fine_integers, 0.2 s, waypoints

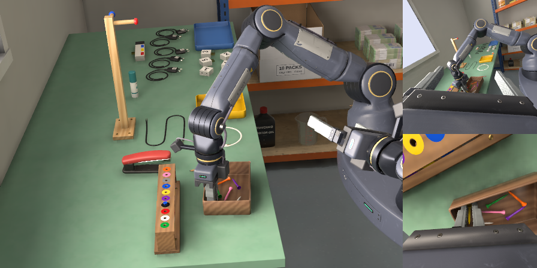R 546 -65 878, 0 0 -100, -52 -85 0, 10. L 341 203 1196, 23 -97 -7, -89 -18 -41, 110. Camera 789 1141 1789, -16 -85 -50, -97 22 -7
54565,-6531,87819,30243,-8456,-36,981,34088,20274,119593,12349,-14966,16232,11000

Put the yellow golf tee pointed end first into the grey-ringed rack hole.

54644,-6578,90848,30290,-8328,85,793,34070,20268,119603,12346,-14980,16240,11000
